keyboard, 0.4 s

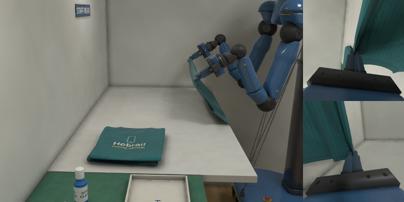R 271 319 2192, -83 56 6, -56 -83 3, 4. L 232 319 1569, -83 56 5, 56 83 -3, 4. Base. Camera 559, 0 27 96, 100 0 0

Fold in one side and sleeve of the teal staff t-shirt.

R> z2 L> x4 B 72 2 -0.4
